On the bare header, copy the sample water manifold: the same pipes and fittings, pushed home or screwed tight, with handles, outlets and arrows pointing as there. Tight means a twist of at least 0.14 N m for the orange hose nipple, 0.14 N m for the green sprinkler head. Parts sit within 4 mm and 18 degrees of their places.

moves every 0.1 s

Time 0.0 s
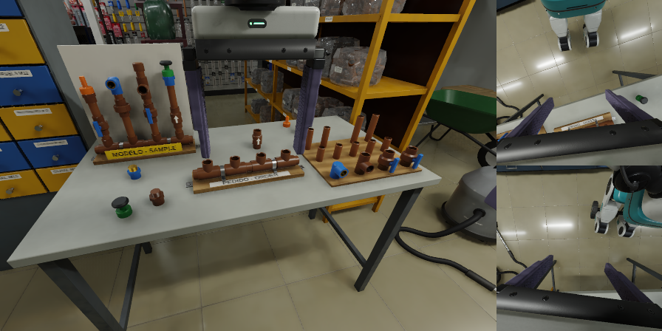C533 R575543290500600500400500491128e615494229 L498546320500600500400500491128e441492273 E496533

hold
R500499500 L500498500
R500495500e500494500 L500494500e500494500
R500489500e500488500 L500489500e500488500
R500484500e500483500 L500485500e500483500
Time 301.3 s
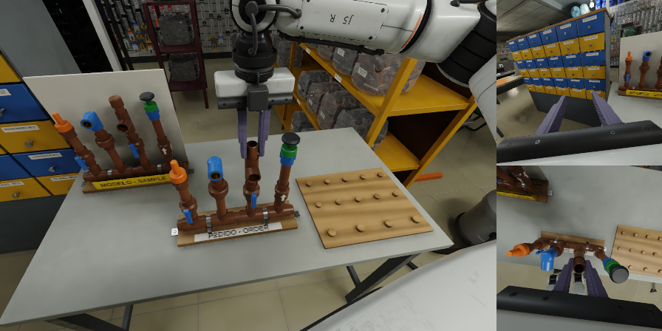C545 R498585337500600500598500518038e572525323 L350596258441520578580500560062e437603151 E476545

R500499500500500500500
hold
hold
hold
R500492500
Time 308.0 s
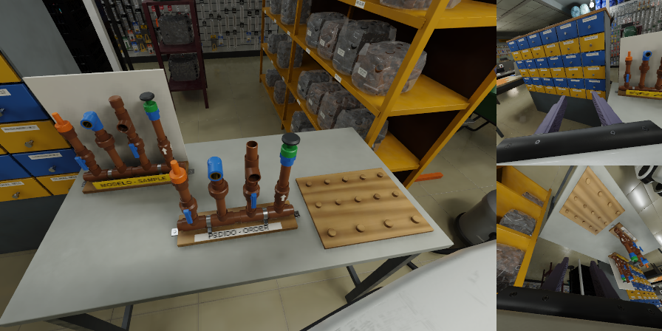C545 R627550366446576538427481434053e617511283 L350596258441520578580500560062e437603151 E476545

hold
R500500501
hold
hold
hold
B500500503
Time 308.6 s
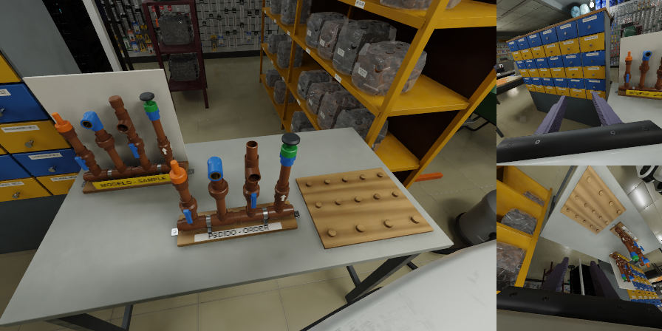C545 R627550367446575538427482434053e617511284 L350596258441520578580500560062e437603151 E476545

B500500509
B500500516
B500500523
R499500501 B500500531
L500500499 B500500537
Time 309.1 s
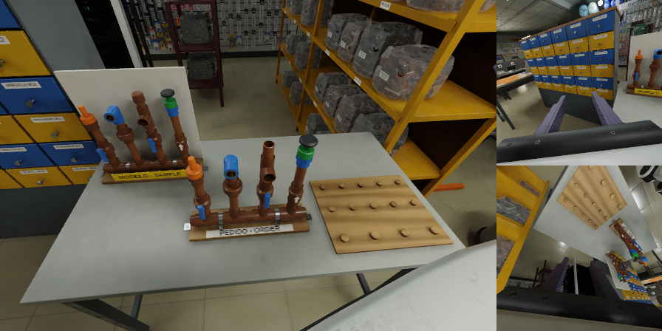C545 R627550367446575538427482434053e618511282 L350596258441520578580500560062e436603152 E476545

B500500543
R499500500 B500500549
B500500555
B500500560
R500499501 L499500499 B500500565
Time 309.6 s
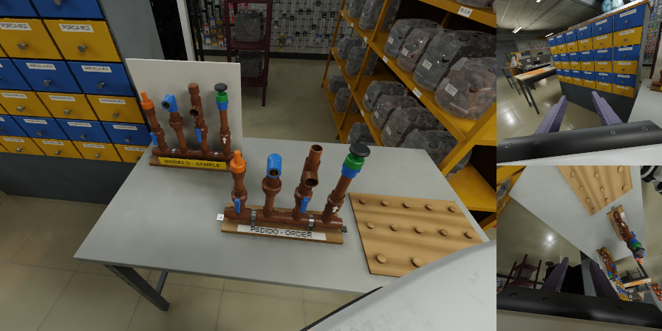C545 R627550367446575538427482434053e619511281 L350596258441520578580500560062e436602152 E476545

B500500569
B500500573
R499500500 B500500576
B500500578
B500500579
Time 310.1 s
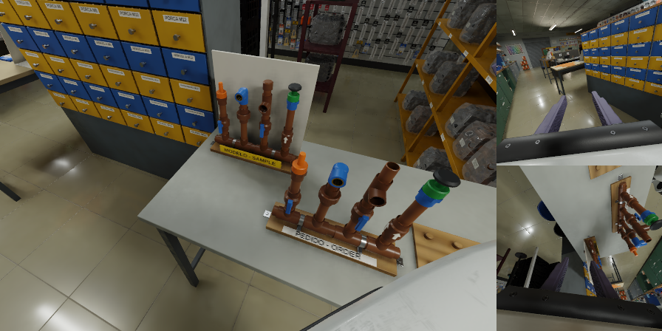C545 R626550367446576538428481434053e619511280 L349596258441520578580500560062e435602152 E476545

B500500580
B500500581
B500500581
B500500580
B500500579
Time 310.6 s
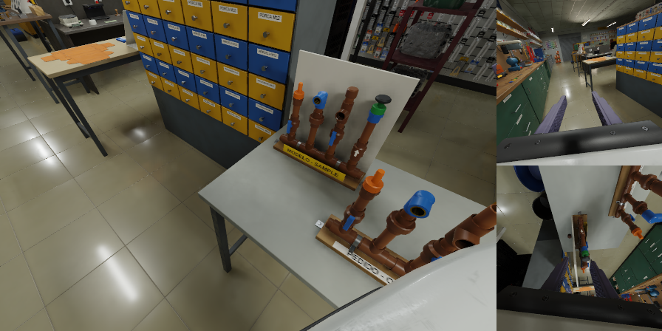C545 R626550367446576537428481434053e617511284 L349596258441520578580500560062e437602150 E476545

B500500577
B500500574
B500500570
R501500500 B500500566
B500500561
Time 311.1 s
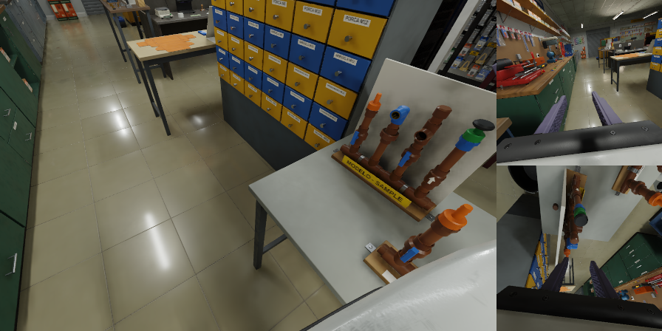C545 R627550367446576538428482434053e618511281 L349596258441520578580500560062e436602152 E476545

B500500556
B500500551
R501500500 L500500501 B500500546
B500500540
B500500533
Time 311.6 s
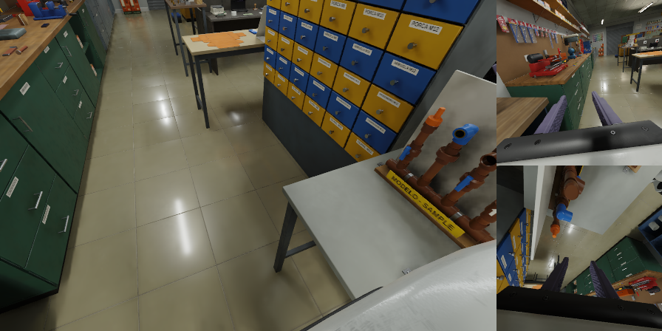C545 R627550367446576538427482434053e618511282 L349596258441520578580500560062e436602151 E476545

R501500499 B500500525
B500500518
L501500501 B500500511
R501500499 B501500505
B504500501
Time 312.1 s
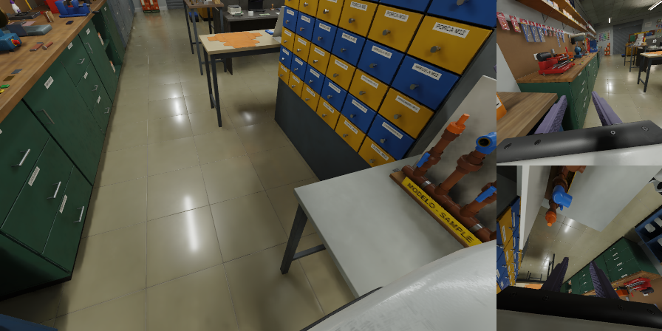C545 R627550367446575538427482434053e617511283 L350596258441520578580500560062e437603151 E476545

B512500500
B521500500
B529500500
B537500500
R500500501 B544500500
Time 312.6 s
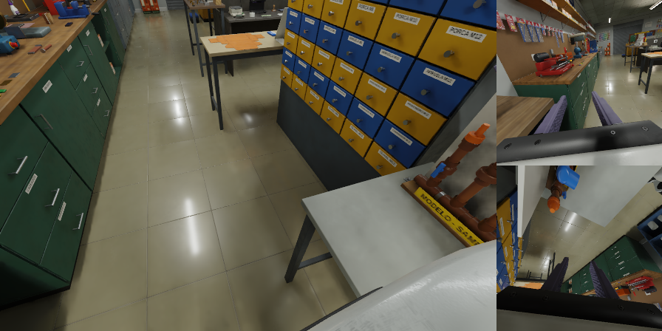C545 R627550367446575538427482434053e618511281 L350596258441520578580500560062e438603149 E476545

B550500499
B555500499
B560500500
B563500500
B566500500
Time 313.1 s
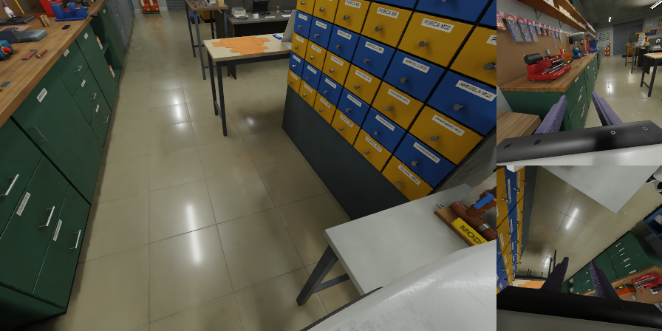C545 R627550367446575538427482434053e619511280 L350596258441520578580500560062e439603148 E476545

B568500500
B568500500
B567500499
B566500499
B563500500
